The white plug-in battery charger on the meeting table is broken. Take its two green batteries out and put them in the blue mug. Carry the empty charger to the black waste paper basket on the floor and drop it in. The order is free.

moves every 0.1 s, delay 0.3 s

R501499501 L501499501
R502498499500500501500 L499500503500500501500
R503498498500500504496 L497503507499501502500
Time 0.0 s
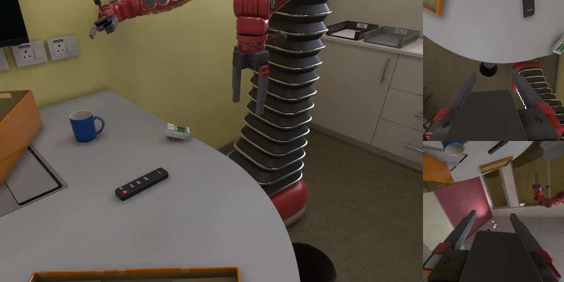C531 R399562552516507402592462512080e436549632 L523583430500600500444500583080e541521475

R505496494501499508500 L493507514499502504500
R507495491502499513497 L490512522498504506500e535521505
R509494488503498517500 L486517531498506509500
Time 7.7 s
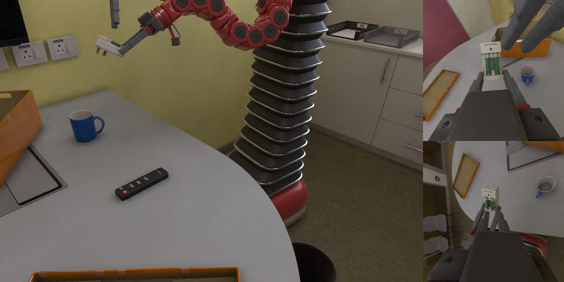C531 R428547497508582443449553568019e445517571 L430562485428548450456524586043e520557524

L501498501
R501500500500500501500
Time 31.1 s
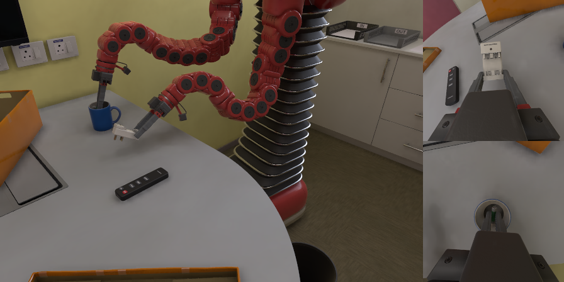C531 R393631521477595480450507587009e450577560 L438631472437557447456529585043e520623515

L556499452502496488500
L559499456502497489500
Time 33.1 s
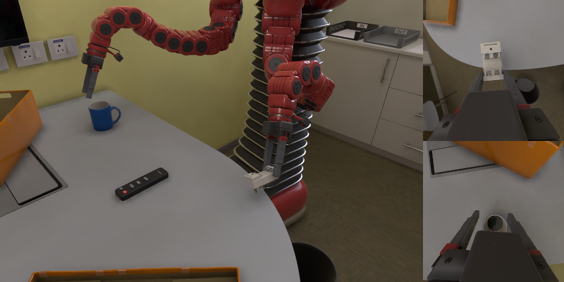C531 R387610515467591473450507586066e450565557 L547631422487586450464543583043e590594486

L547546513501498494500e518531528
L536556518501499495500e510542530
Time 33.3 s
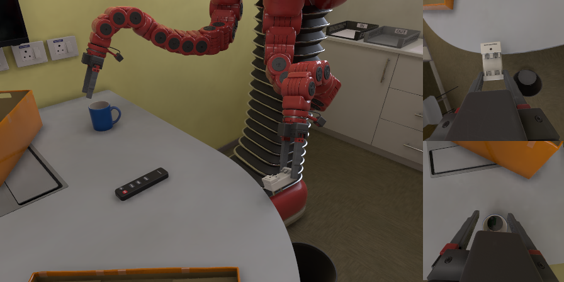C531 R387610515467591473450507586066e450565557 L559634422491587451465543583043e595595489

L527561520501499496500e505542532
L520564522501499497500e502542534
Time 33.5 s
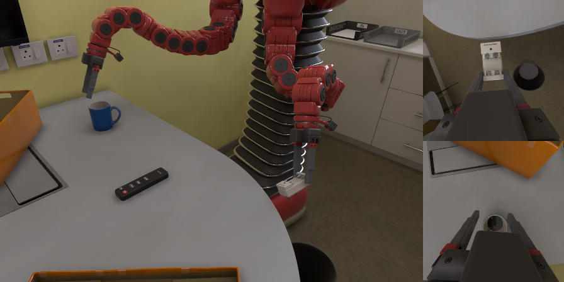C531 R387610515467591473450507586066e450565557 L567641424495587451466544583043e599600493

L518564522501499497500e498543534
L517564523500499497500e497540533
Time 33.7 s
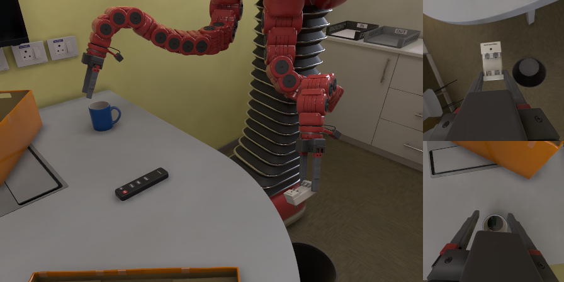C531 R387610515467591473450507586066e450565557 L573652427497588452467544583043e600608498

L516565524501499497500
L515565523
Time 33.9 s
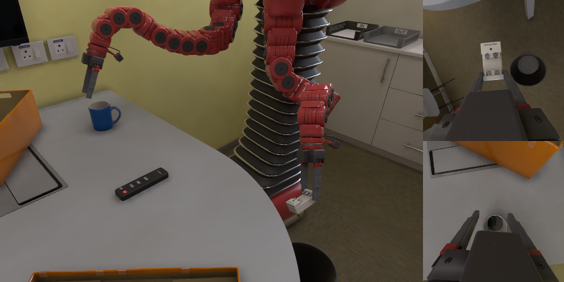C531 R387610515467591473450507586066e450565557 L576663430499588453467544583043e600614504

L516565523501499497500
L517565523
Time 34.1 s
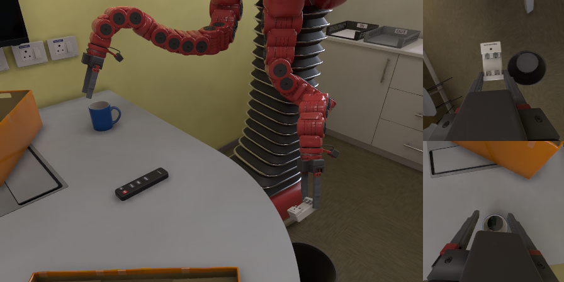C531 R387610515467591473450507586066e450565557 L578674434501588453467545583043e600621510

L516564521500500497500
L518565521500499497500
